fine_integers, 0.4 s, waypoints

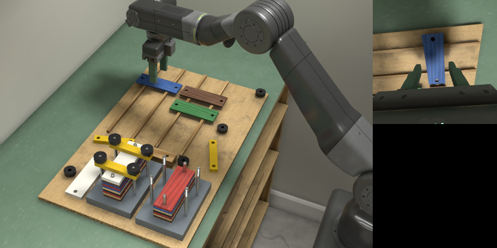R 726 -234 65, 0 0 -100, 1 -100 0, 56. Base. Camera 153 911 1008, 29 -69 -66, -91 -41 3
72581,-23397,6523,-31415,-133,-50,5572,0,0,0

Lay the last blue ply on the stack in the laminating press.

72494,-23423,3333,-31411,-133,-36,5651,18,-14,6
